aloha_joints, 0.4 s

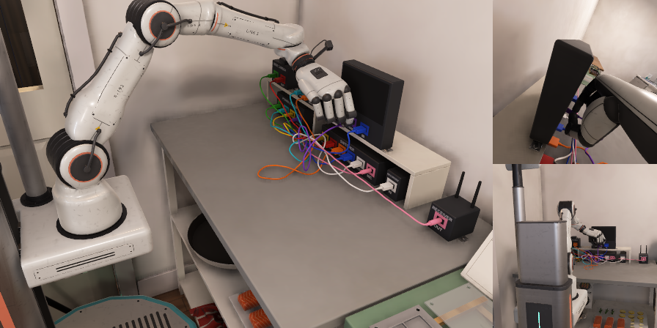R joints -10 33 77 -82 93 95, 745 -87 993, 22 -25 -94, -6 -97 24, 0, tips 28 53 155, 26 77 156, 9 64 88, -14 62 79, -32 59 72. Torso joints 436. Base. Camera 54 -947 1504, 36 78 -51, 91 -42 -1
[-0.170, 0.568, 1.344, -1.434, 1.623, 1.652, 0.00, 0.028, 0.053, 0.155, 0.026, 0.077, 0.156, 0.009, 0.064, 0.088, -0.014, 0.062, 0.079, -0.032, 0.059, 0.072, 0.436, 0.000, 0.000, 0.000]

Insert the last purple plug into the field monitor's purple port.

[-0.167, 0.573, 1.331, -1.434, 1.634, 1.642, 0.00, 0.033, 0.083, 0.137, 0.032, 0.051, 0.137, 0.009, 0.064, 0.088, -0.014, 0.062, 0.079, -0.031, 0.059, 0.072, 0.436, 0.000, 0.000, -0.001]
